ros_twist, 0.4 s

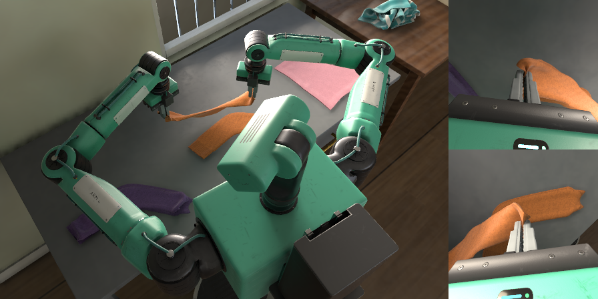R 517 -257 896, 1 1 -100, -69 -73 -1, 3. L 599 44 895, 0 1 -100, 24 -97 -1, 4. Base. Camera -195 271 1842, 49 -28 -83, -52 -86 -2

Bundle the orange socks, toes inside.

right_twist: {linear: {x: -0.049, y: -0.195, z: -0.030}, angular: {x: 0.01, y: 0.00, z: 0.02}}
right_gripper: {position: 0.002}
left_twist: {linear: {x: -0.067, y: -0.185, z: -0.027}, angular: {x: 0.00, y: -0.01, z: 0.01}}
left_gripper: {position: 0.000}
cmd_vel: {linear: {x: 0.000, y: 0.000}, angular: {z: 0.000}}
